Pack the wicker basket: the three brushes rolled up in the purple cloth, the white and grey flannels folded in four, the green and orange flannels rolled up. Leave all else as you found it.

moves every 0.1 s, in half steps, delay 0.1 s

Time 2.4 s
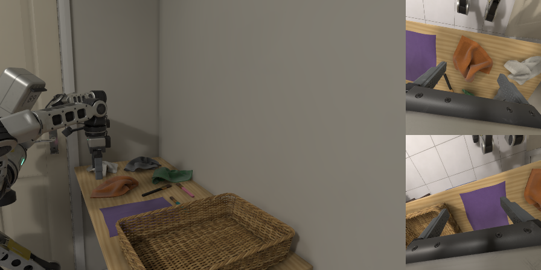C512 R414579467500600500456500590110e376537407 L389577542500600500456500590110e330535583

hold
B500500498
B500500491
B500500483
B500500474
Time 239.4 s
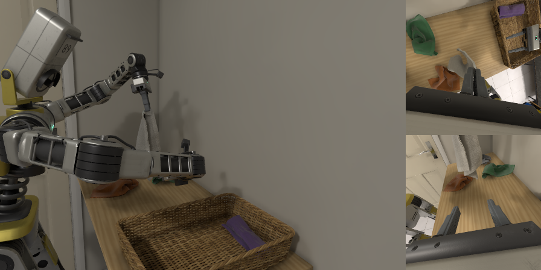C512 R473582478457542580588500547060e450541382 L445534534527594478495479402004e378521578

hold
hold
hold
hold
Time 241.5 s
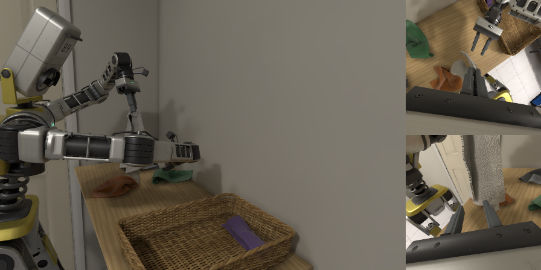C512 R444582507412531537539500592041e458547426 L433534524529593477475484405004e374521580

L500498500
hold
R500500500
hold
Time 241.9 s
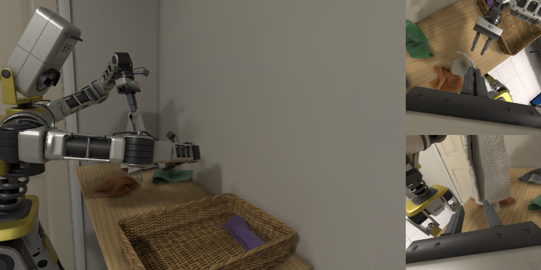C512 R445582507413531537539500592041e459547426 L433534523529593477475484405004e374520580

hold
hold
hold
hold
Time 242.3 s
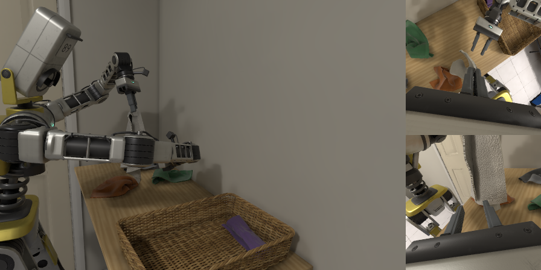C512 R445582507413531537539500592041e458547426 L433534523529593477475484405004e374520580

hold
hold
hold
hold
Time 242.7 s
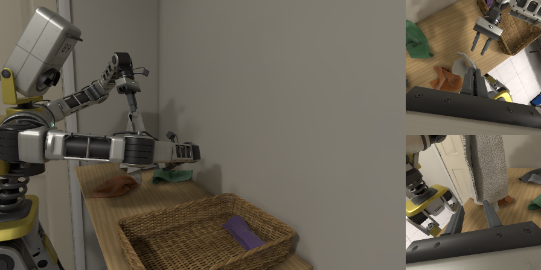C512 R445582507413531537539500592041e459547426 L433534523529593477475484405004e374520580

hold
hold
hold
hold
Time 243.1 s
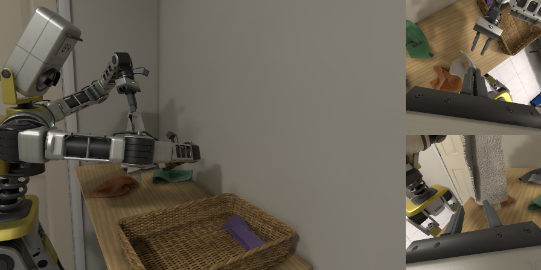C512 R445582507413531537539500592041e459547426 L433534523529593477475484405004e374520580

hold
hold
hold
hold
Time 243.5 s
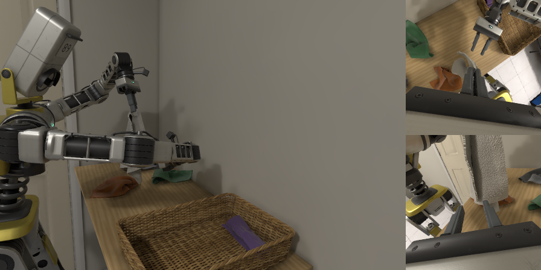C512 R445582507413531537539500592041e459547426 L433534523529593477475484405004e374520580

hold
hold
hold
hold
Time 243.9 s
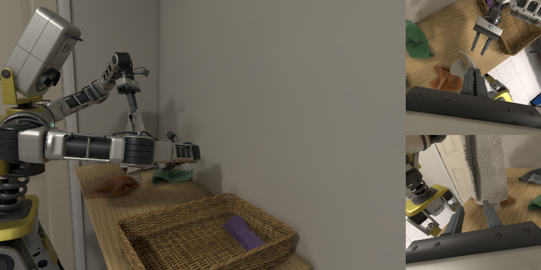C512 R445582507413531537539500592041e459547426 L433534523529593477475484405004e374520580

R491502504500500500495
R483504506
R477506508
R477506508
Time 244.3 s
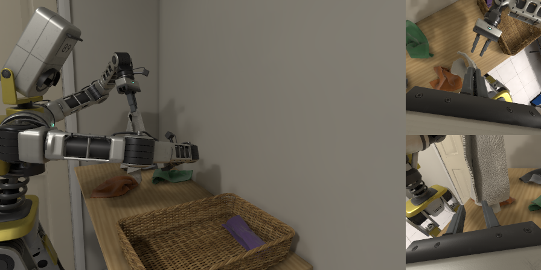C512 R443583508413531537539500592036e459547426 L433534523529593477475484405004e374520580

R477506508
R477504508
R479504509
R479506509
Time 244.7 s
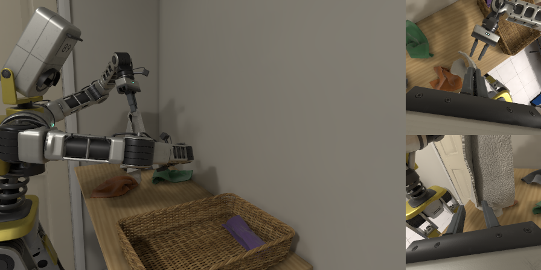C512 R438584510413531537539500592036e459548425 L433534523529593477475484405004e374520580

R477506508
R477504508
R480504507
R480506507
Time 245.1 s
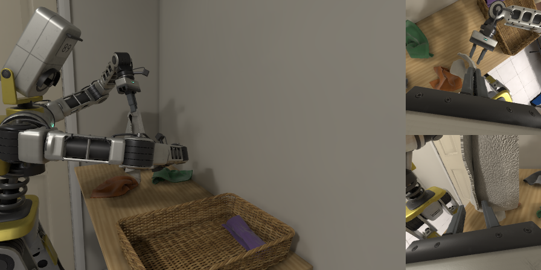C512 R433585512413531537539500592036e458548426 L433534523529593477475484405004e374520580

R486504504
hold
hold
hold
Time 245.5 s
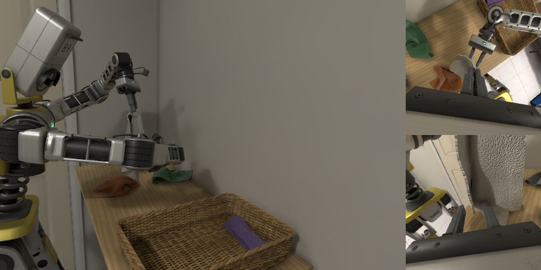C512 R430586513413531537539500592036e458549426 L433534523529593477475484405004e374520580

hold
hold
hold
hold
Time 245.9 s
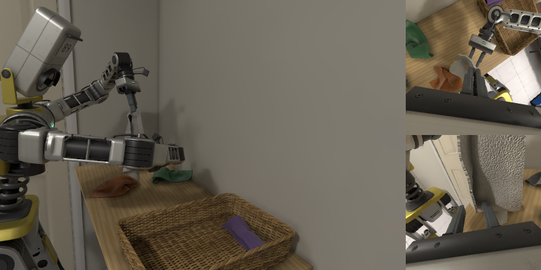C512 R430586513413531537539500592036e458549426 L433534523529593477475484405004e374520580

hold
hold
hold
hold
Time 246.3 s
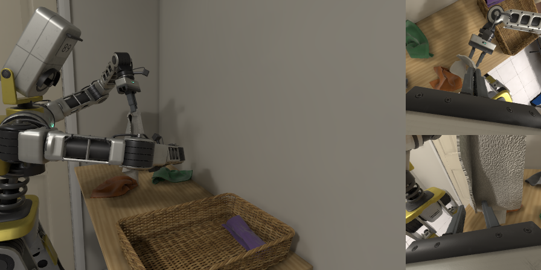C512 R430586513413531537539500592036e458549426 L433534523529593477475484405004e374520580

hold
hold
hold
hold
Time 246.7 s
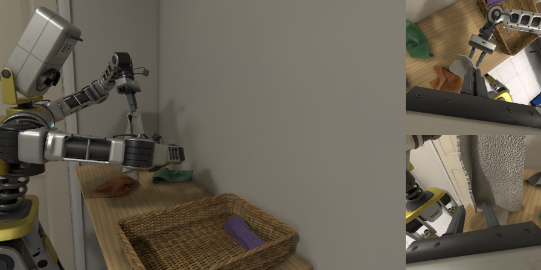C512 R430586513413531537539500592036e458549426 L433534523529593477475484405004e374520580

hold
hold
hold
hold
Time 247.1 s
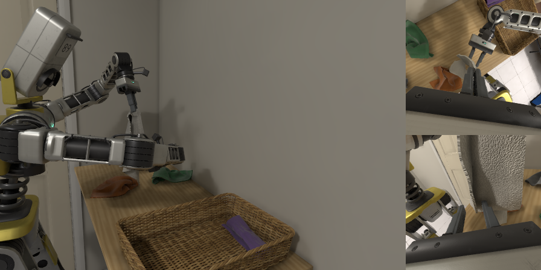C512 R430586513413531537539500592036e458549426 L433534523529593477475484405004e374520580

hold
hold
hold
hold
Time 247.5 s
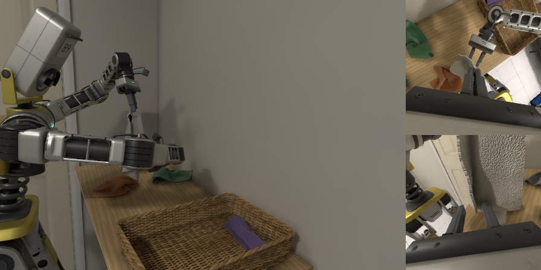C512 R430586513413531537539500592036e458549426 L433534523529593477475484405004e374520580

hold
hold
hold
R498500499500500500486
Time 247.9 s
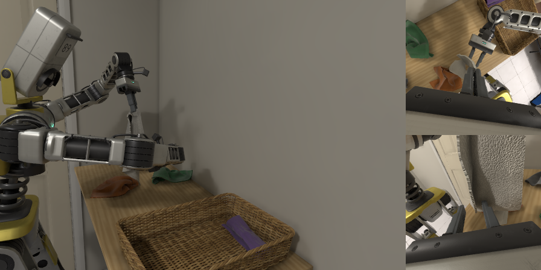C512 R430586513413531537539500592036e458549426 L433534523529593477475484405004e374520580

R495502497
R495504497
R493504496
R489504499
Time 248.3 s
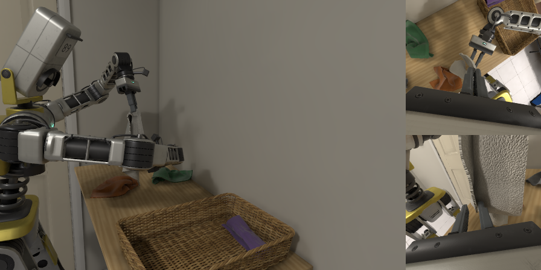C512 R429586512413531537539500592022e458549425 L433534523529593477475484405004e374520580

R487504502e501496503
R485504503e501496503
R485504503
hold
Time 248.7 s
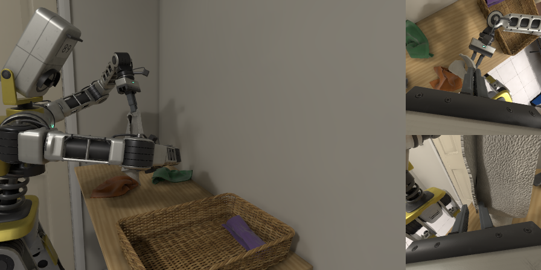C512 R426587512413531537539500592022e459548425 L433534524529593477475484405004e374521580

hold
R500500500500500500478
hold
hold
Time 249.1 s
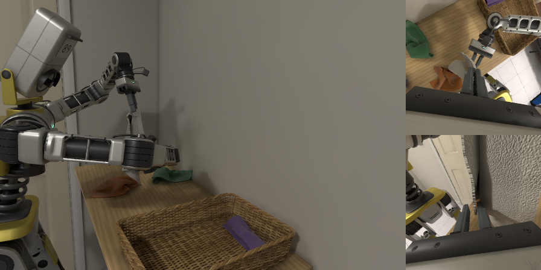C512 R426587513413531537539500592003e459549425 L433534523529593477475484405004e374521580

hold
hold
hold
hold
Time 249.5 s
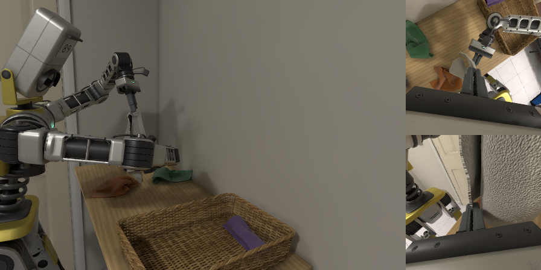C512 R426587513413531537539500592003e459549425 L433534523529593477475484405004e374521580

hold
hold
hold
hold
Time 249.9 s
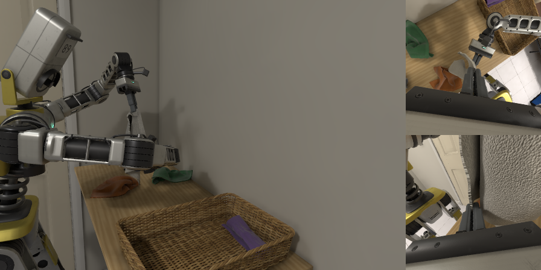C512 R426587513413531537539500592003e459549425 L433534523529593477475484405004e374521580

hold
hold
hold
hold
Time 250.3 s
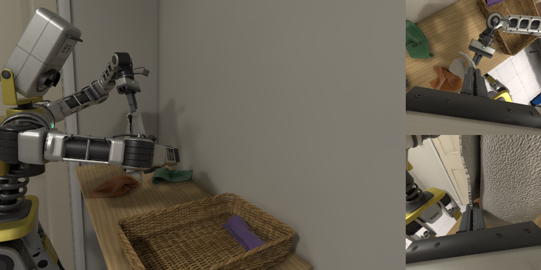C512 R426587513413531537539500592003e459549425 L433534523529593477475484405004e374521580

hold
hold
hold
hold
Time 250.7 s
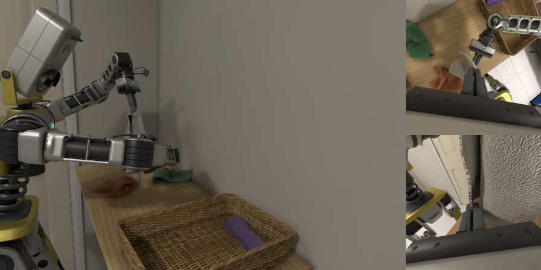C512 R426587513413531537539500592003e459549425 L433534523529593477475484405004e374521580

hold
hold
hold
hold
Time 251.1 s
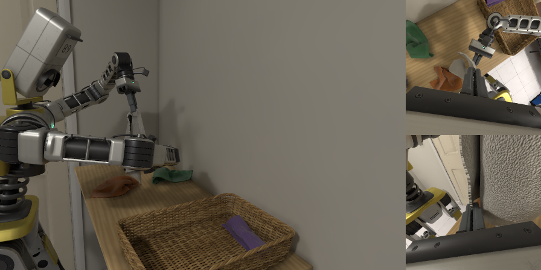C512 R426587513413531537539500592003e458549425 L433534523529593477475484405004e374521580

hold
hold
hold
hold
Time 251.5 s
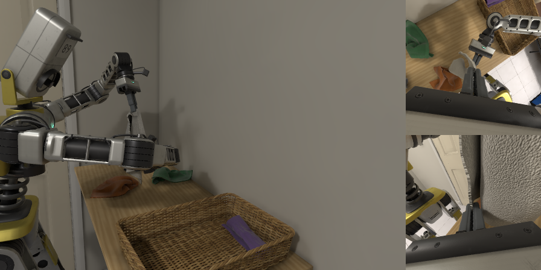C512 R426587513413531537539500592003e459549425 L433534523529593477475484405004e374521580

hold
hold
hold
hold
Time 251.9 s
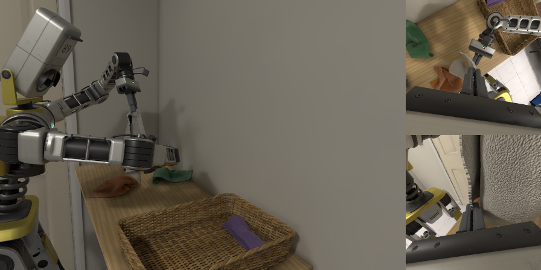C512 R426587513413531537539500592003e459549425 L433534523529593477475484405004e374521580

hold
R512494486497504494500 L504500500497486501500
R526490473491508488500 L508502502495472502500
R533488466490510485500 L508502502495468502500
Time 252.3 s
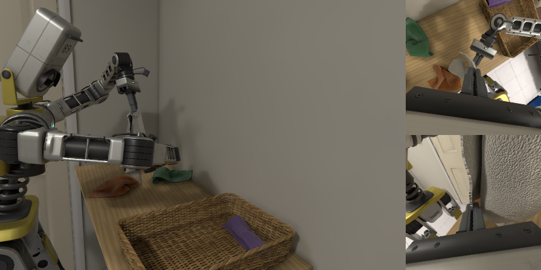C512 R427587511414535538541501591003e459547423 L434534524530593478482483403004e374521580

R532488467490510485500 L510502503496468503500
R532488467488510484500 L510502503495466504500e497486496
R532486467488510484500 L510502503494466503500
R530486471489510483500e494454469 L509502505494466503500
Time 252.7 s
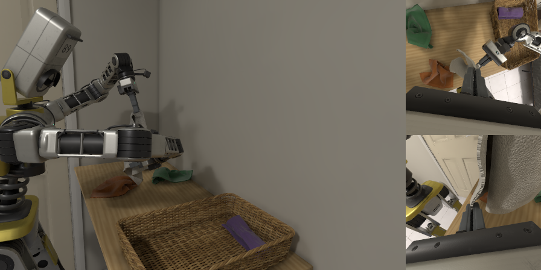C512 R435584503422548541548503588003e459540415 L436534524533593482507479402004e374519579

R531486473489510483500 L509506505494468503500
R531484473490512485500 L510508503494468503500
R531482473490512485500 L510508503496466503500
R531482473488510484500 L510506503496466503500
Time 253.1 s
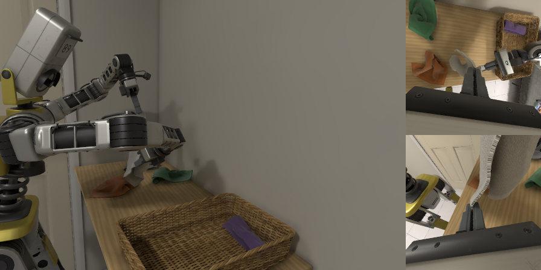C512 R441581497432560543556503583003e457531408 L438536525535593486531475408004e374518579

R530484475488510484500 L510506503494468503500
R529484477490510485500 L510508503494468503500
R529482480490510485500 L510512503494468503500
R529482480488510484500 L510512503494466503500
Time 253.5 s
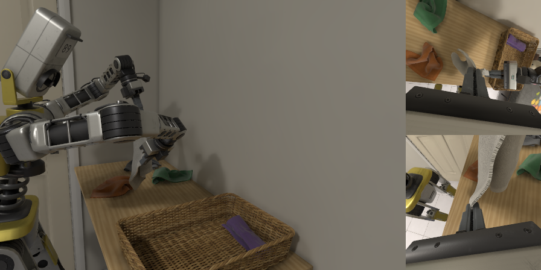C512 R448577492443571542562503578003e455524403 L440537526535593491553472420004e375517578

R529482480488510484500 L509512505494466503500e503492495
R528482481491510484500 L510510503496468503500e504490493
R528482481491512484500 L510510503496468503500e507494492
R528482483488512484500 L510514503494466503500e507496492
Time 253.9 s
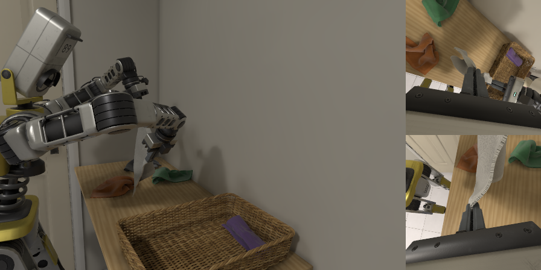C512 R454573488456580540568501573003e453518400 L442540526535594496571471436004e376516577

R527482485488510484500e485466498 L510516503494466503500
R526482487488510484500 L509516505494468503500
R526480487490510485500 L510516503494468503500
R527480488490510485500 L510516503495468504500
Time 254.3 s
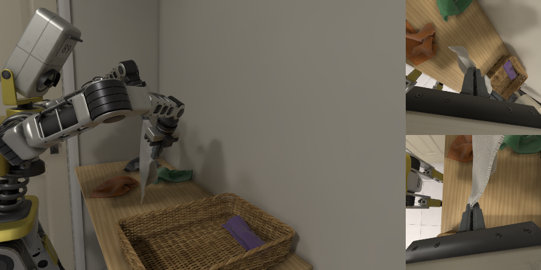C512 R460569484469588536574499567003e449512399 L444543527533594500586470458004e378515575

R527482488489510483500 L510516503496468503500
R525482491489512483500 L510518503495466502500
R523480495490512485500 L510520503494466503500
R523480495490510485500 L510520503494468503500
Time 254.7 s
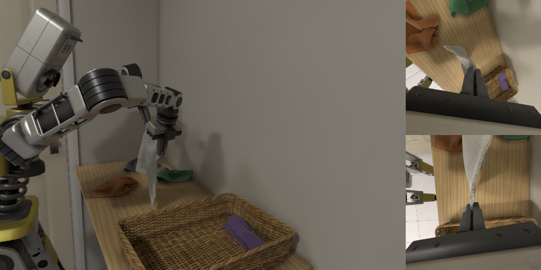C512 R466565482483593531579494562003e447506399 L446547528530595505594471481004e380516574

R524482493491510484500 L510520503494468503500
R523482495491510484500 L510522503494468503500
R523482496488510484500e496488511 L510522503494468503500
R522482498488510484500e497490514 L510522503495466502500
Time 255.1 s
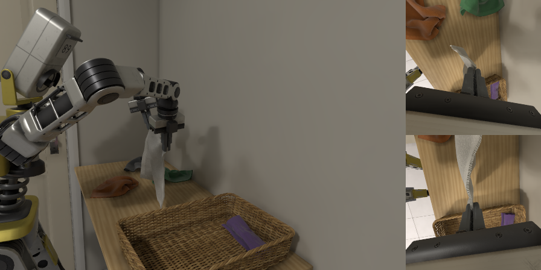C512 R471560481496597525582489556003e444501401 L448552529526596507596474506004e382517572

R521482503491512484500 L509524505496466503500
R520482504491512484500 L509526505495468504500
R519482503488510484500 L510526503494468503500e508502493
R519484503488510484500 L510526503494468503500
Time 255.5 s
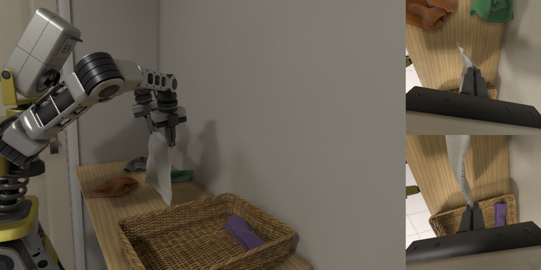C512 R475557481509598516585484550003e443498405 L450557530522597509592476531004e385518571

R519484503490510485500 L508522502495470502500
R512490502496506491500 L505514503497480501500
R504496500 L502504501
hold
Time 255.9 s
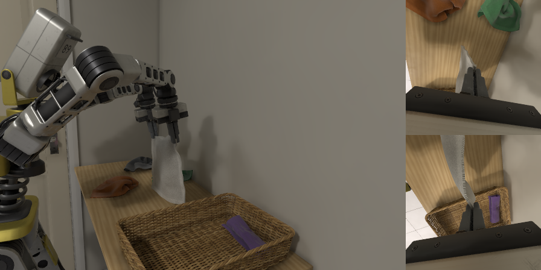C512 R479554482518598510586479547003e441495410 L452561530519598510585479547004e387519570

hold
L500500500
hold
hold
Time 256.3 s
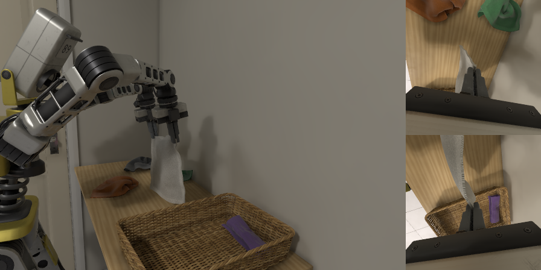C512 R479554482518598510586479547003e441495410 L452561530519598510586479547004e387519570

hold
hold
hold
hold
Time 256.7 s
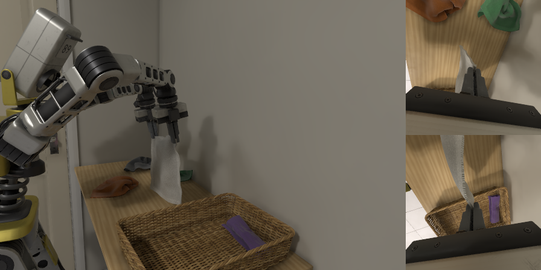C512 R478554482518598510586479547003e441495410 L452561530519598510586479547004e387519570

hold
hold
hold
hold
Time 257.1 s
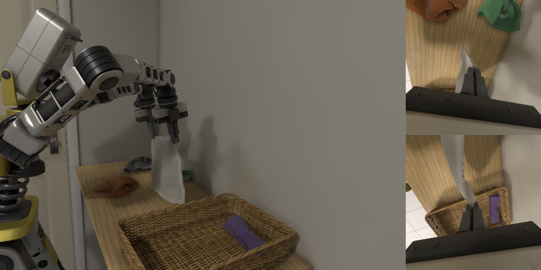C512 R478554482518598510586479547003e441495410 L452561530519598510586479547004e387519570

hold
hold
hold
hold
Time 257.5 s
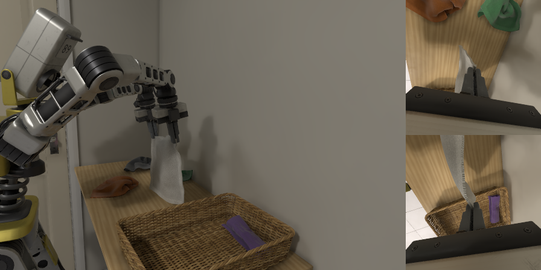C512 R478554482518598510586479547003e441495410 L452561530519598510586479547004e387519570

hold
hold
hold
hold
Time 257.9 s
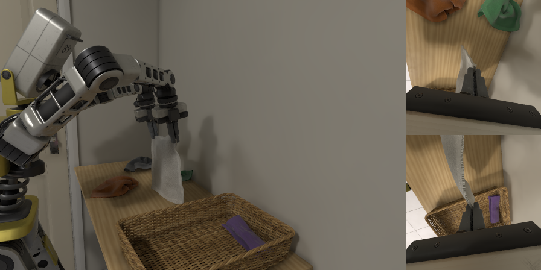C512 R478554482518598510586479547003e441495410 L452561530519598510586479547004e387519570

hold
hold
hold
hold
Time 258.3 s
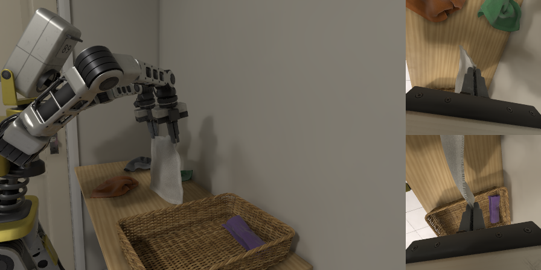C512 R478554482518598510586479547003e441495410 L452561530519598510586479547004e387519570

hold
hold
hold
hold
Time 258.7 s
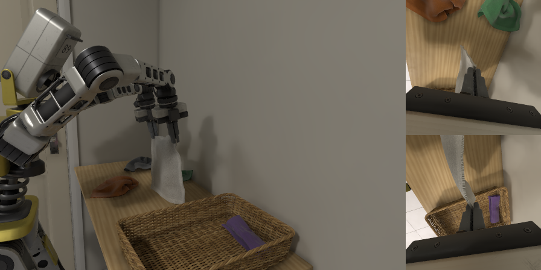C512 R478554482518598510586479547003e441495410 L452561530519598510586479547004e387519570

R502500501 L502500501
R513508509 L513508509
R526516519 L526516519499500502500
R533520523 L532520525
R531518522 L532520525
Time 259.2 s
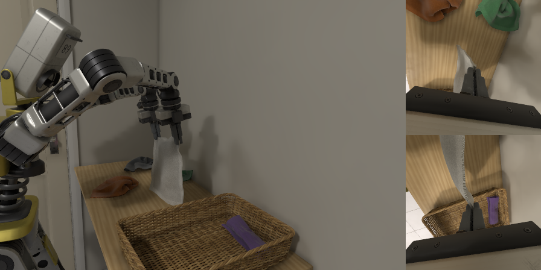C512 R482556484518598510586479547003e442496412 L456563533518598510586480547004e388521569

R530518521 L531520522
R528522520498500499500 L528522520
R520536513e518524517 L517536514
R505548503e519526499 L504548505
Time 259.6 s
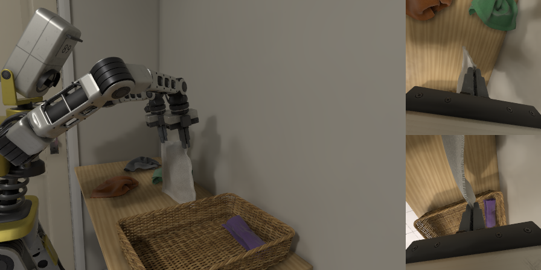C512 R488561489518598509586480548003e446500419 L462568537518598510586480547004e390524568

R488546493 L488546493
R475536486 L475538486
R472532485 L470534484
R472532485 L472532485
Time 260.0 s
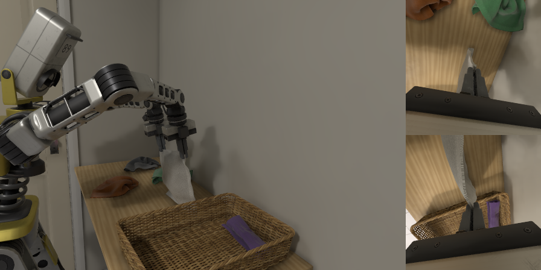C512 R485570487518598509586479547003e448503417 L459578536518598510586479547004e389528570

R470534484e505510475 L472532485e492506510
R468532483e507518472 L469530485
R467530482 L468526484
R467530482 L468528483499500502500
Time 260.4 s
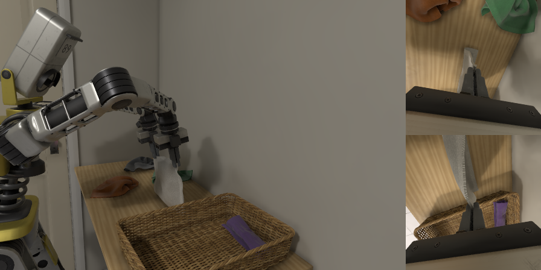C512 R479578484518598510586479547003e449505412 L452585532518598510586479547004e387530573

R467530482 L470528484
R468530483 L470528484
R468530483e504512480 L470528484
R467530482e508522477 L470528484
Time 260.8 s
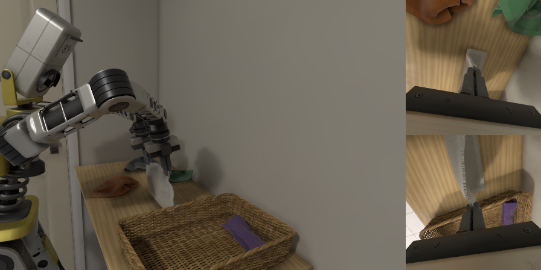C512 R472584480518598509586479547003e449506408 L446591529518598509586480547004e386533575

R467530482e506520481 L470528484
R467530482499500502500e502510488 L469526485499500502500
R464530482e501508489 L469524485
R465530481498502504500e505518487 L470526484498498504500
